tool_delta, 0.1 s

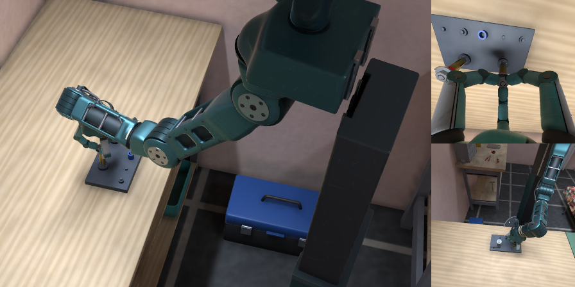R -233 1343 1137, 0 100 0, -59 0 -81, 13, tips 0 -15 135, 13 7 135, -13 8 135. Base. Camera 1432, 4 75 66, 100 -5 0

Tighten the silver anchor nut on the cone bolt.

R500499499500501559487t500508494i487493491m513493491 B500500500
